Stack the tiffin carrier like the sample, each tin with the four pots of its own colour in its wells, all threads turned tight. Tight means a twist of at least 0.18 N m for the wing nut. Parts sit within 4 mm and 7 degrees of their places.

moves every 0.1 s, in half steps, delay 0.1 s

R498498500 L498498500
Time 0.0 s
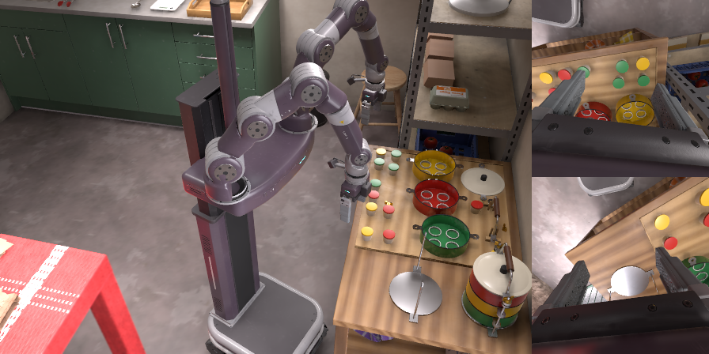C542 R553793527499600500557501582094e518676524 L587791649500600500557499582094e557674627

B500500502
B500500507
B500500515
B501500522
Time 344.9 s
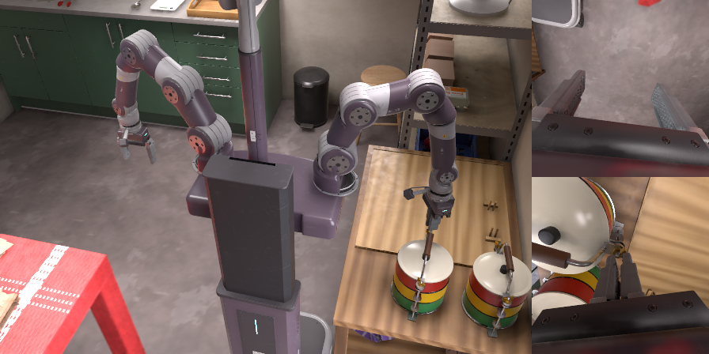C542 R613803517500600500485500599009e590680518 L374790598500600500404500527094e403674578

R494504500500534500500
R490510499500570500500
R488514499502582500500
R490514501502574500500
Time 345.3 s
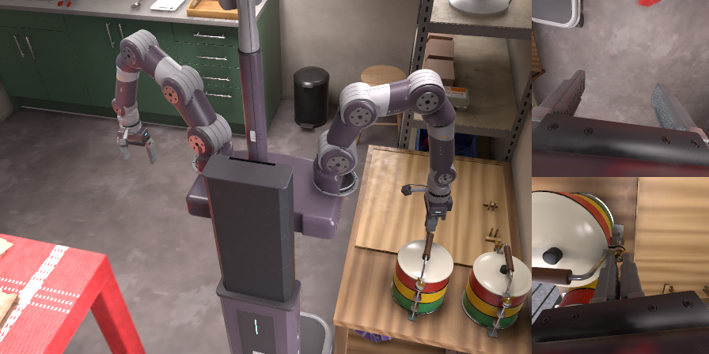C542 R611805516500600500518500598009e590681518 L374790598500600500404500527094e403674578

R494518500500546500500
R496522500500526500500
R498514500500546500500
R498510500500578500503
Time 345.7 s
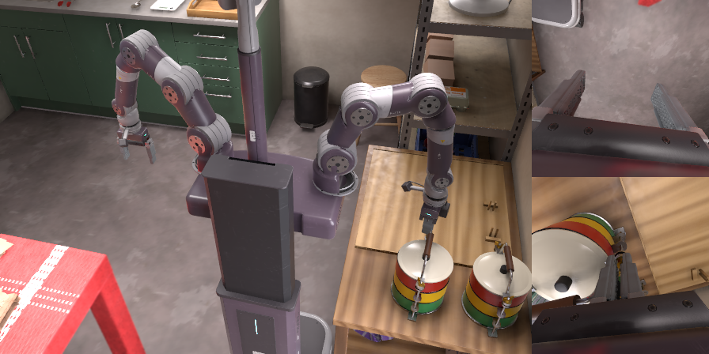C542 R610808517500600500551500586009e592683518 L374790598500600500404500527094e403674578

R500512500500598500503
R502512498502602500496
R504512496502584502500
R502510496500564502500
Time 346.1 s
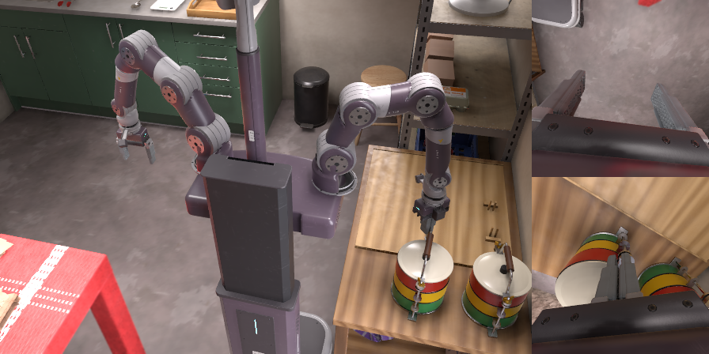C542 R610808517501600500595499533006e591683518 L373791598500600500404500527094e403674578

R502510494500556502500
R502512494500554502500
R502512496500552500500
R500512496500552500500
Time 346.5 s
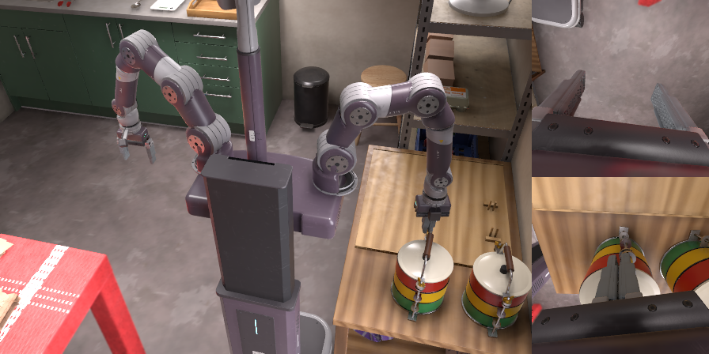C542 R610808517501600500600499491006e591683518 L373791598500600500404500527094e403674578

R500510494500554502500
R500510494500554502500
R500510496500554502500
R500510496500552502500
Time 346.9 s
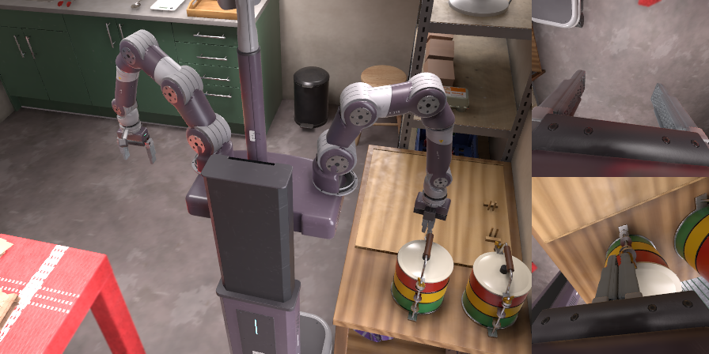C542 R610808517501600500588499453005e591683518 L373791598500600500404500527094e403674578

R500510496500552502500
R500510496500554502500
R500510496500554502500
R500510496500554502500
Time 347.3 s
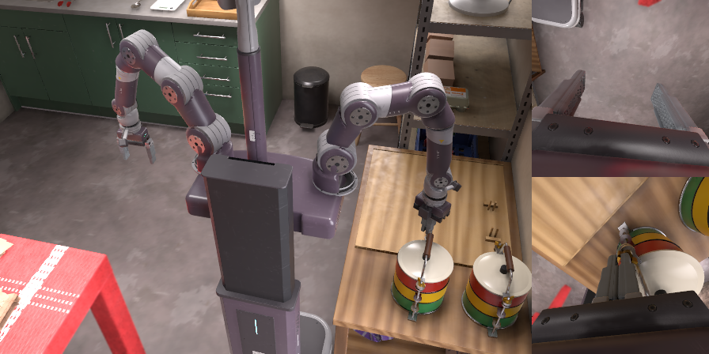C542 R610808517501600500562500422005e591683518 L373791598500600500404500527094e403674578

R500510496500552502500
R500510496500548502500
R500510496500530502500
hold
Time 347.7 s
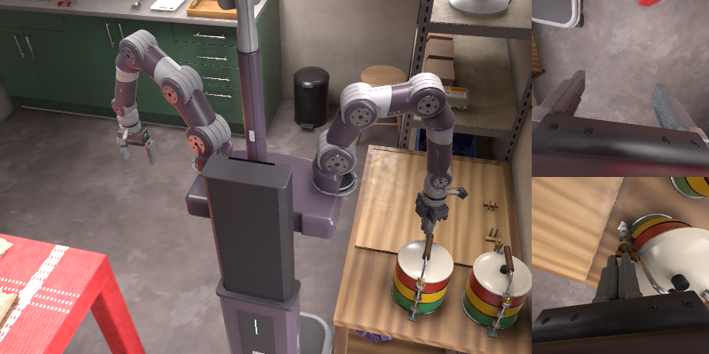C542 R610808517500600501530500404006e591683518 L373791598500600500404500527094e403674578

R500510496498502500500
hold
R500510496500500502500
hold
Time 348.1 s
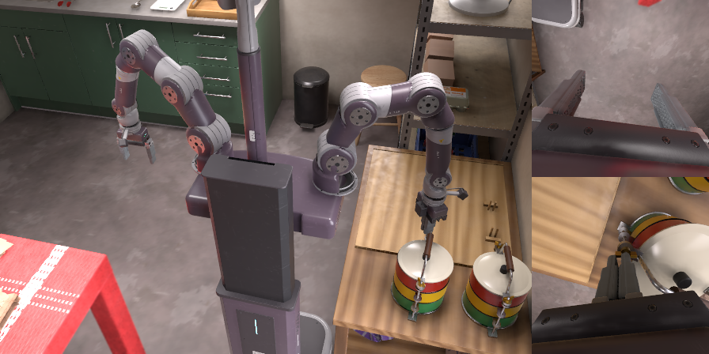C542 R610808517501600500528500404006e591683518 L373791598500600500404500527094e403674578

hold
R502500498500500500500
hold
hold
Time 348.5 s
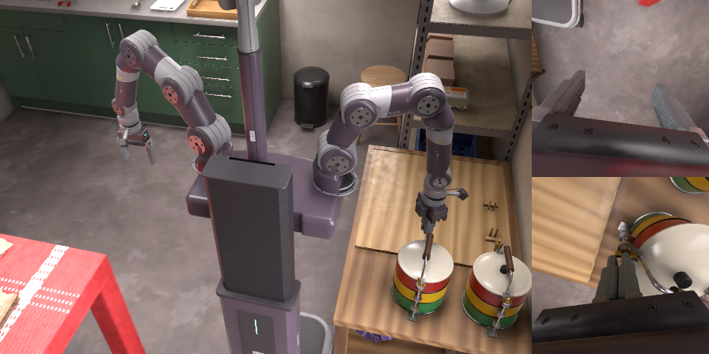C542 R610808517501600501528500404006e591683518 L374790598500600500404500527094e403674578

hold
R500500500500500500500
hold
hold
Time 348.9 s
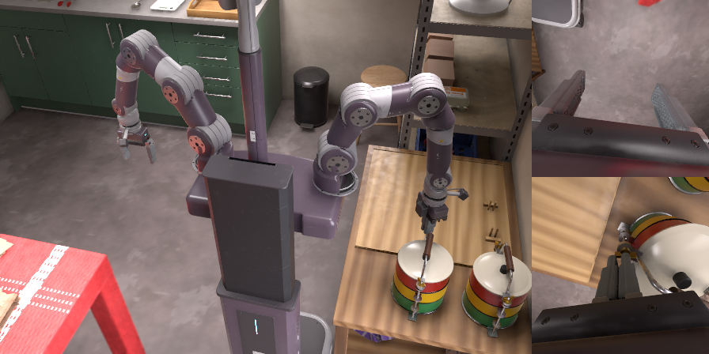C542 R610808517501600501528500404006e591683518 L374790598500600500404500527094e403674578

hold
R500500500500500500508
R500504498500496502500
R500510496498490502500
R500510498498488502500
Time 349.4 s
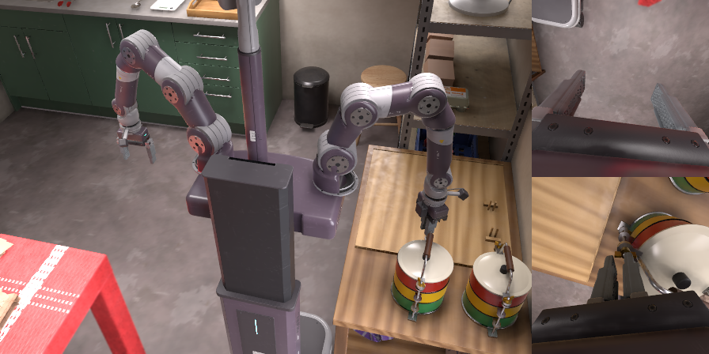C542 R610808517500600500530500405013e591683518 L374790598500600500404500527094e403674578

R500510498500490502500
R500502498
R500494498500492500500
R500492500500460500500
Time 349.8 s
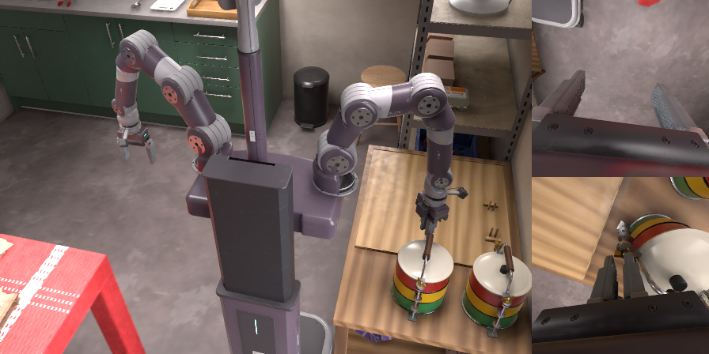C542 R610807516500600500537500407014e591683518 L374790598500600500404500527094e403674578

R500492500500422500500
R500494500498400500500
R500498500498392500496
R500500500500390502500
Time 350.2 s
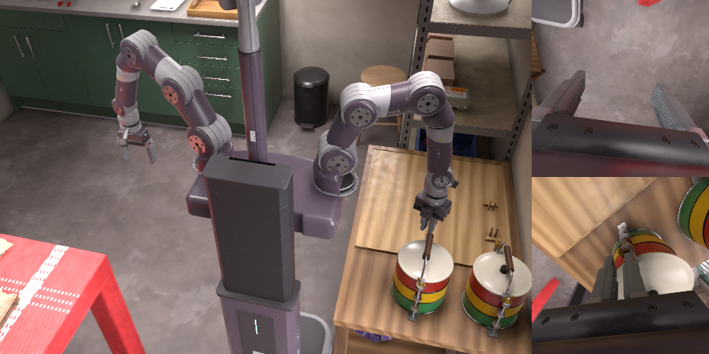C542 R610806517501600500587499451009e591682518 L374790598500600500404500527094e403674578

R502500500500388502500
R502500500500386500500
R500500500498388500500
R500500500498390500500
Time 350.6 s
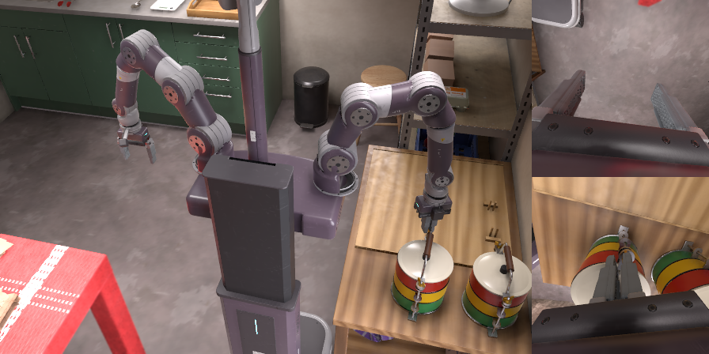C542 R610806517500600500594500533010e591682518 L374790598500600500404500527094e403674578

R500500500500388500500
R500500500500388500500
R500500500498388502500
R500498500498388502500
